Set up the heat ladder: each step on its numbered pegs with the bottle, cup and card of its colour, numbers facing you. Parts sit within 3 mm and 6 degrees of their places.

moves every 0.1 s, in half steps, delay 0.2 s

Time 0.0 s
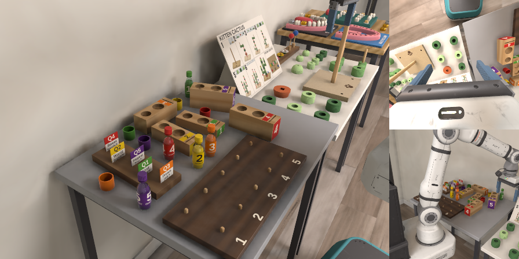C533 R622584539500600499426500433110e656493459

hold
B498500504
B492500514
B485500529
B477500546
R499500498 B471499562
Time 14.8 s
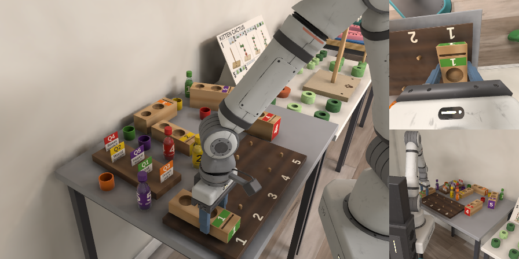C533 R513651388500600500442500419058e570520393

hold
hold
R498504501501502502510
hold
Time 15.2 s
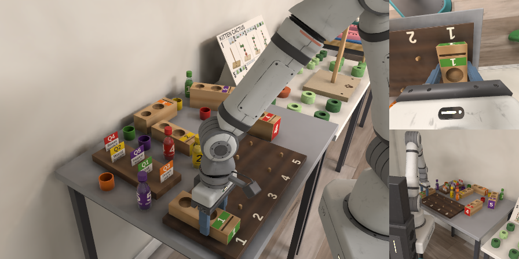C533 R513652388500600500442500419058e569521392

R498504501500500500500
hold
hold
hold
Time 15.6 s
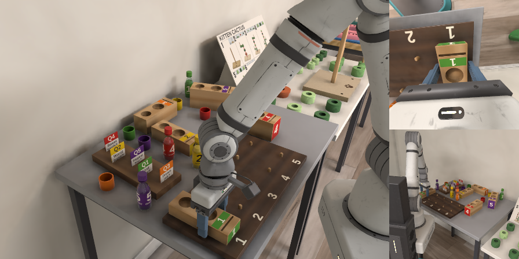C533 R513653388500600500442500419068e569521392

R500486500500500500508
R501466502
R499434512
R494410528500502500500
R483400563
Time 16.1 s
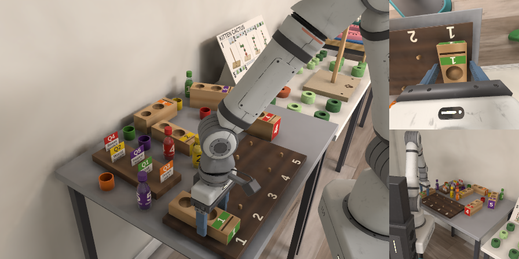C533 R513649388500600500442500419076e572520393

R474408597500502500500
R468438620500504500500
R466470630
R465490633502502499500
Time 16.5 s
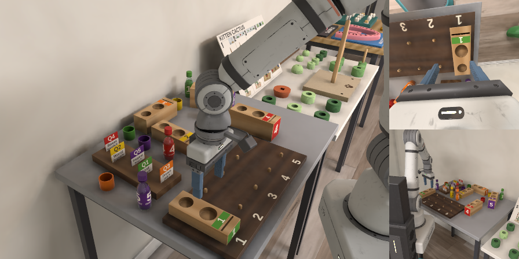C533 R509630400500600500441500419076e583516397

R464500636502504499500
R464502636
R464504636502504499500
R466504635
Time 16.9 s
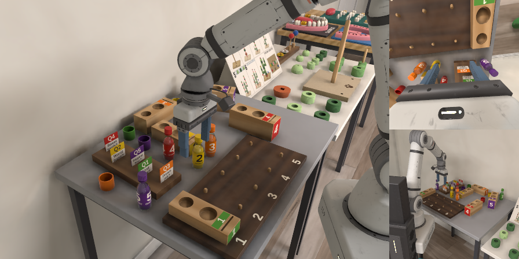C533 R502625428500600499439499421076e577518406

R466504635503502501500
R466510630503504501500
R469520622
R475542594500502500500
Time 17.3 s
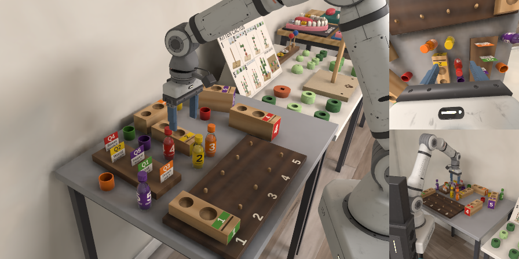C533 R494625456500600500437500422076e567525419

R484564560
R491574527
R497570508
R500548500
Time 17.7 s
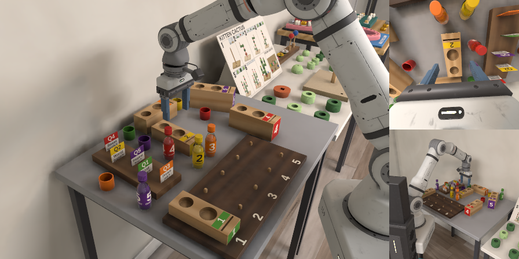C533 R489631475501600499436500423076e558535431

R500526500
R500510500
hold
hold
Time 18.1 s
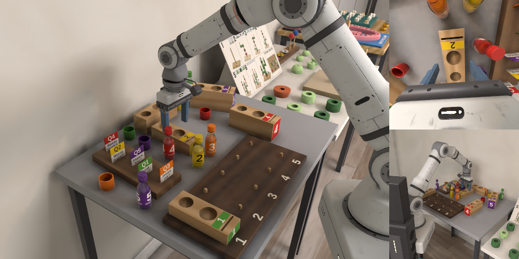C533 R488644478500600500436500423076e554539434

hold
R499504498
R501508497
R502520499
R500532500
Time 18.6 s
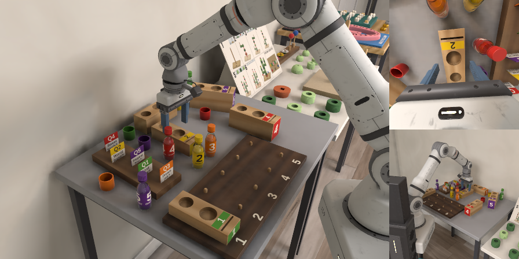C533 R488644478500600500436500423076e554539434

R500538500
R500536500
R500524500
R500514500
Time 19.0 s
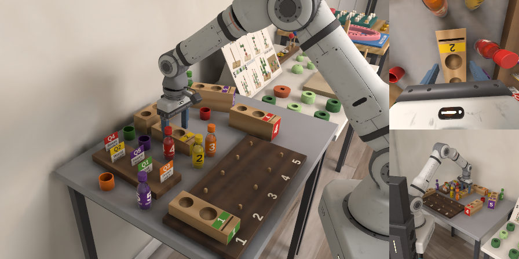C533 R488651477500600500436500423076e552541435

hold
hold
R500500500500500500474
hold
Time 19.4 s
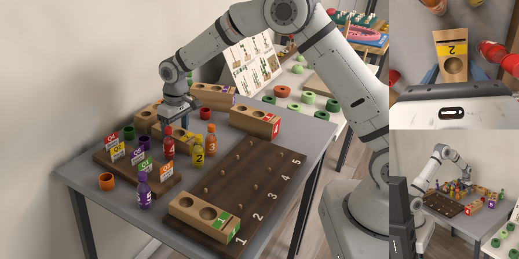C533 R488654477500600500436500423076e551543436

hold
hold
hold
hold
hold
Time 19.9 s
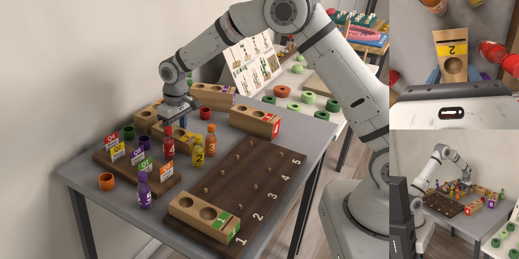C533 R488655477500600500436500423058e551543436

hold
R500486500
R500468500
R500434500
R502406499
R506388490
